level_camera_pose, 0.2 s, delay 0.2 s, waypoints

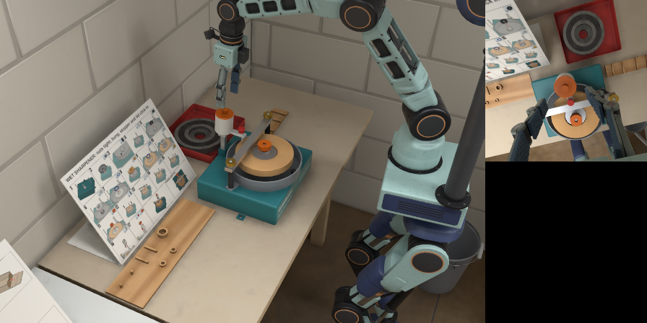R -38 937 1419, -6 100 4, 44 0 90, 77. Base. Camera 2032, 0 64 76, 100 -1 0
R490734605494600504544500590077 B500500500

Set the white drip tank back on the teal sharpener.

R513722595494600503544500590132 B499500500
